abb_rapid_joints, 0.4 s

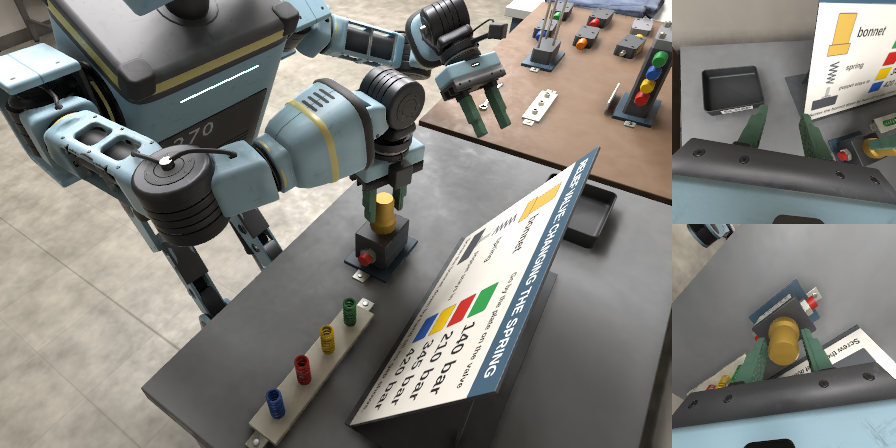R joints 119 2 -83 80 -89 97 -85, 489 59 113, -1 0 -100, 29 96 -1, 47. L joints 71 54 -20 125 -122 83 27, 551 287 189, 72 -24 -65, -32 -95 0, 44. Torso joints 392. Base. Camera 837 -422 646, -50 52 -69, 74 67 -4
T_ROB_R: MoveAbsJ [119.4,1.8,-83.2,80.0,-89.1,97.4,-84.8], vmax, fine, tool0;
T_ROB_R: g_MoveTo 46.5;
T_ROB_L: MoveAbsJ [70.7,54.2,-20.1,125.2,-122.5,83.2,26.6], vmax, fine, tool0;
T_ROB_L: g_MoveTo 44.1;
Set_torso [391.6];
Set_base [0.0,0.0,0.0];

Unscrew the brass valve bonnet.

T_ROB_R: MoveAbsJ [120.7,2.0,-84.4,79.8,-87.5,96.3,-36.1], vmax, fine, tool0;
T_ROB_L: MoveAbsJ [71.3,54.1,-20.1,125.2,-122.2,83.6,26.6], vmax, fine, tool0;
Set_torso [389.4];
